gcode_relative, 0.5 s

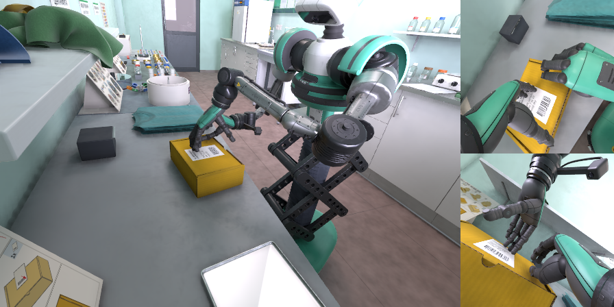R 506 -11 875, 82 17 -55, 54 11 84, 11, tips 15 33 124, 24 59 126, 6 59 125, -10 40 66, -22 39 60. L 478 72 888, -29 12 -95, -88 36 31, 96, tips 15 12 123, 20 -106 124, -1 -120 121, -13 -107 122, -28 -104 102. Base. Camera 672 731 1244, -31 -81 -50, -95 32 7

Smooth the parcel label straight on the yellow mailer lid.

T1 G91 G1 X0.6 Y-0.7 Z1.1 A0.0 B0.0 C0.0 S38.7
T1 M100 (thumb) -0.3 2.1 1.0
T2 G91 G1 X-44.3 Y-9.8 Z0.7
T2 M100 (middle) 3.9 9.7 2.5
